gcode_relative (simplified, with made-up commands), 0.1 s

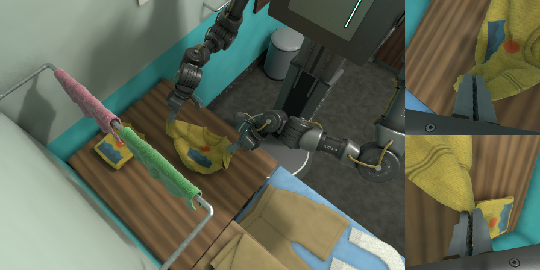R 544 -270 939, 53 -5 -85, 81 32 49, 4. L 491 -10 947, 58 -37 -73, -81 -26 -52, 2. Base. Camera 854 218 1882, -32 -33 -89, -68 73 -2

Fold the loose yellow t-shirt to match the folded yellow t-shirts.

T1 G91 G1 X1.4 Y-1.3 Z4.9 A0.6 B-1.1 C-1.5 S6.3
T2 G91 G1 X4.9 Y8.9 Z5.3 A1.2 B-1.0 C-0.5 S0.2
